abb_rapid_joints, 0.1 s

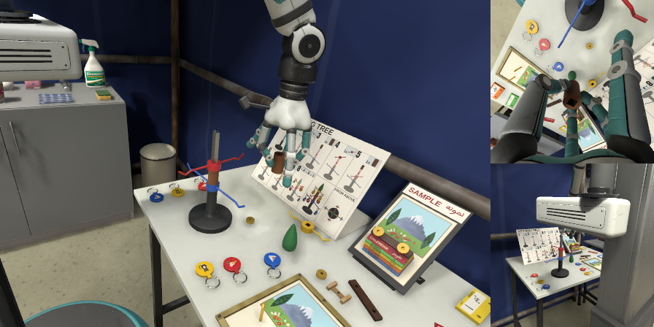R joints 33 45 101 0 36 -15, 505 -290 1003, -2 1 -100, 95 -31 -3, 24, tips 0 -19 146, 95 -31 143, 12 16 146, -12 17 146, -89 -29 145. Torso joints 879. Base. Camera 35 -673 1291, 62 64 -45, 76 -64 11
MoveAbsJ [33.1,45.0,100.9,-0.4,35.6,-14.7], vmax, fine, tool0;
g_MoveTo 23.7;
Set_thumb [0.0,-19.1,145.9];
Set_index [95.1,-31.0,143.1];
Set_middle [11.6,16.2,146.0];
Set_ring [-12.1,16.6,145.5];
Set_little [-89.4,-29.2,144.7];
Set_torso [879.1];
Set_base [0.0,0.0,0.0];

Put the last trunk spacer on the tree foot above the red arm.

MoveAbsJ [30.7,36.8,110.2,-0.2,34.5,-11.0], vmax, fine, tool0;
g_MoveTo 9.1;
Set_thumb [0.0,-12.4,142.8];
Set_index [99.9,-32.9,140.3];
Set_middle [7.9,10.9,142.8];
Set_ring [-8.7,11.9,143.2];
Set_little [-89.3,-29.0,144.7];
